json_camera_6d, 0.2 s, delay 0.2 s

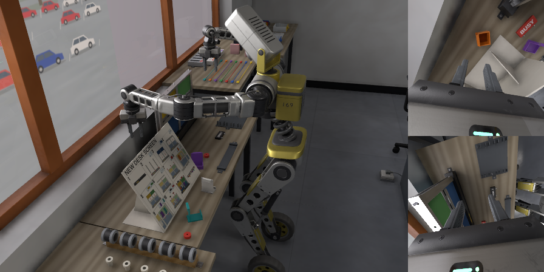R 37 -379 2085, 4 87 49, 95 12 -30, 52. L -308 -7 1689, 6 86 51, 100 -8 3, 34. Base. Camera 1055, -4 -87 -50
{"right": {"position": [0.037, -0.379, 2.085], "rotation": [0.320, -0.478, 0.818, 0.946, 0.121, -0.300], "gripper": 0.052}, "left": {"position": [-0.308, -0.007, 1.689], "rotation": [-0.065, -0.511, 0.857, 0.996, -0.081, 0.027], "gripper": 0.034}, "base": [0.000, 0.000, 0.000]}

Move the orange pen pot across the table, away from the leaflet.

{"right": {"position": [0.037, -0.379, 2.085], "rotation": [0.321, -0.478, 0.818, 0.946, 0.121, -0.300], "gripper": 0.052}, "left": {"position": [-0.302, 0.061, 1.754], "rotation": [-0.416, -0.436, 0.798, 0.909, -0.240, 0.342], "gripper": 0.034}, "base": [0.000, 0.000, 0.000]}
